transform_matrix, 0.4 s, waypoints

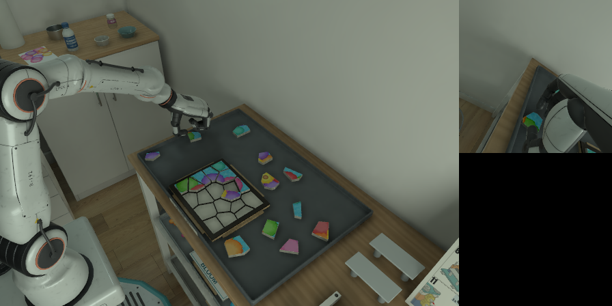R 624 249 27, 0 0 -100, 100 -9 0, 24, tips 24 35 155, 24 99 156, 9 62 105, -14 57 94, -30 56 84. Base. Camera 194 -623 807, 41 61 -68, 82 -58 -3
matrix: 0.094 0.996 -0.004 0.624 0.996 -0.094 0.000 0.249 0.000 -0.004 -1.000 0.027; gripper: 0.024; thumb: 0.024 0.035 0.155; index: 0.024 0.099 0.156; middle: 0.009 0.062 0.105; ring: -0.014 0.057 0.094; little: -0.030 0.056 0.084
base: 0.000 0.000 0.000

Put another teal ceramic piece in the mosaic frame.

matrix: 0.086 0.996 -0.005 0.624 0.996 -0.086 0.000 0.248 -0.001 -0.005 -1.000 0.015; gripper: 0.023; thumb: 0.024 0.036 0.155; index: 0.024 0.097 0.156; middle: 0.009 0.062 0.104; ring: -0.014 0.057 0.093
